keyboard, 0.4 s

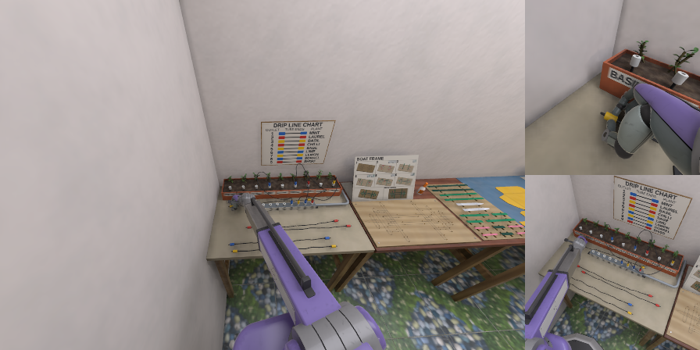R -196 891 729, -41 91 -8, -19 0 98, 0, tips 19 36 104, 19 58 103, 7 32 73, -8 28 67, -17 31 58. Base. Camera 893, 0 65 76, 100 0 0

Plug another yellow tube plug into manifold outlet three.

> r38 s1 thumb -2 -12 10 index -3 10 10 middle 0 0 -2 ring 0 0 -3 little 0 0 -1
